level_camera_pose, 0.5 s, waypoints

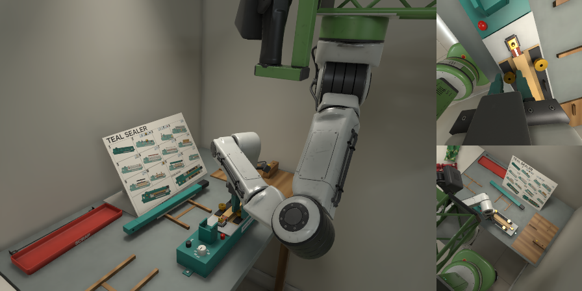R 89 529 767, 0 100 1, -67 -1 74, 30. Base. Camera 617, 1 37 93, 100 -3 0
R522632442500600501433499574030 B500500500

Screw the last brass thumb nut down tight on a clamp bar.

R522632442500600501415500552014
